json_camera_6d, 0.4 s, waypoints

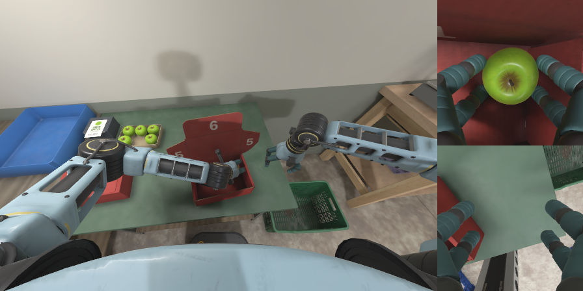R 235 70 569, -2 50 86, 96 25 -13, 70, tips 18 -43 131, 19 43 131, -19 43 131, -19 -43 131. L 61 107 654, 28 7 96, 88 -41 -23, 49, tips 19 33 131, 19 -31 131, -19 -32 131, -19 30 131. Base. Head 0 55. Camera 640, 0 -57 -82
{"right": {"position": [0.235, 0.070, 0.569], "rotation": [0.282, -0.826, 0.489, 0.959, 0.253, -0.126], "gripper": 0.070, "thumb": [0.018, -0.043, 0.131], "index": [0.019, 0.043, 0.131], "middle": [-0.019, 0.043, 0.131], "ring": [-0.019, -0.043, 0.131]}, "left": {"position": [0.061, 0.107, 0.654], "rotation": [-0.377, -0.908, 0.183, 0.881, -0.413, -0.230], "gripper": 0.049, "thumb": [0.019, 0.033, 0.131], "index": [0.019, -0.031, 0.131], "middle": [-0.019, -0.032, 0.131], "ring": [-0.019, 0.030, 0.131]}, "base": [0.000, 0.000, 0.000], "head": [-0.002, 0.958]}

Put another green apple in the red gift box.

{"right": {"position": [0.235, 0.070, 0.569], "rotation": [0.282, -0.826, 0.488, 0.959, 0.253, -0.127], "gripper": 0.070, "thumb": [0.018, -0.044, 0.131], "index": [0.019, 0.043, 0.131], "middle": [-0.019, 0.043, 0.131], "ring": [-0.019, -0.043, 0.131]}, "left": {"position": [0.061, 0.102, 0.630], "rotation": [-0.377, -0.908, 0.183, 0.881, -0.413, -0.230], "gripper": 0.052, "thumb": [0.019, 0.035, 0.131], "index": [0.019, -0.033, 0.131], "middle": [-0.019, -0.033, 0.131], "ring": [-0.019, 0.033, 0.131]}, "base": [0.000, 0.000, 0.000], "head": [-0.003, 0.958]}
